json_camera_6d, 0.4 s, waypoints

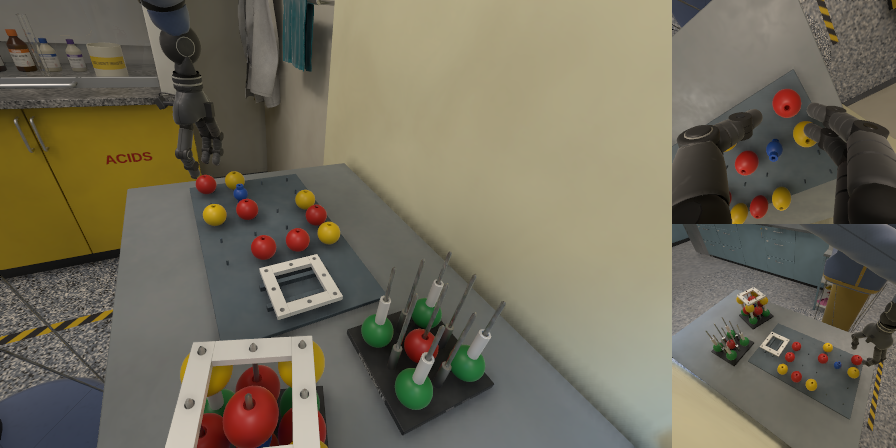R -338 -155 794, -8 81 58, 16 -56 81, 57, tips 0 -41 177, 15 39 178, -15 39 178. Base. Camera 471, 9 -81 -59
{"arm": {"position": [-0.338, -0.155, 0.794], "rotation": [-0.984, -0.156, 0.086, 0.160, -0.564, 0.810], "gripper": 0.057, "thumb": [0.000, -0.041, 0.177], "index": [0.015, 0.039, 0.178], "middle": [-0.015, 0.039, 0.178]}, "base": [0.000, 0.000, 0.000]}

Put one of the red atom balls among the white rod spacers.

{"arm": {"position": [-0.347, -0.114, 0.828], "rotation": [-0.982, -0.167, 0.088, 0.169, -0.571, 0.803], "gripper": 0.057, "thumb": [0.000, -0.041, 0.177], "index": [0.015, 0.040, 0.178], "middle": [-0.015, 0.039, 0.178]}, "base": [0.000, 0.000, 0.000]}
